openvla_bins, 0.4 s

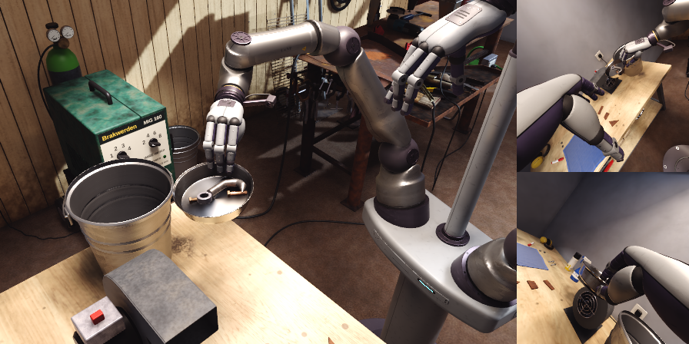R -62 -9 849, -8 100 -5, -8 -6 -100, 0, tips 17 47 136, 23 61 138, 6 59 138, -13 63 133. L 278 -130 706, -1 80 60, 94 -20 27, 106, tips 17 12 136, 28 -115 137, 5 -116 138, -18 -116 134. Camera 1681, 1 -80 -60

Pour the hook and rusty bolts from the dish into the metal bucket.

107 117 129 120 167 105 0 128 128 128 128 128 128 128 128 128 128 128 128 128 128 128 128 128 128 255 128 128 128 128 128 128 128 128 128 128 128 128
